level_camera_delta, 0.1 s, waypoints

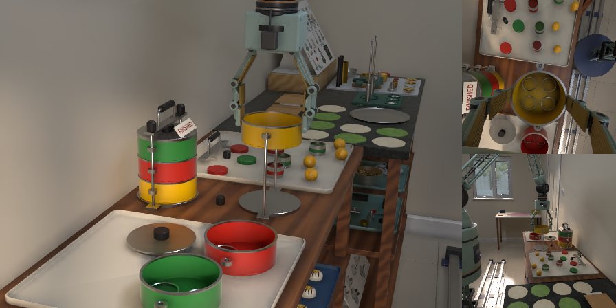R 98 374 1362, 0 100 0, 95 0 -31, 136. Camera 573, 0 31 95, 100 -2 0

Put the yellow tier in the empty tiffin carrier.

R500527500500501499491
